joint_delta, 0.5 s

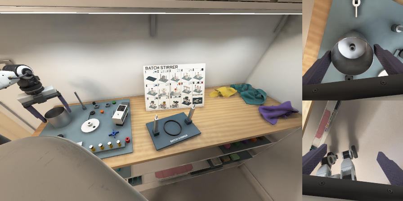R joints 116 62 -84 115 -66 110 -97, 360 -280 1129, 0 0 -100, -43 -90 0, 128. L joints 90 116 -94 83 -90 86 -139, 176 710 925, 1 0 -100, 96 -27 0, 106. Torso joints 381. Base. Head 33 40. Camera 141 46 1359, 64 42 -64, 54 -84 0

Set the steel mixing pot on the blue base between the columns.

L498500500505497499505460 B500500500
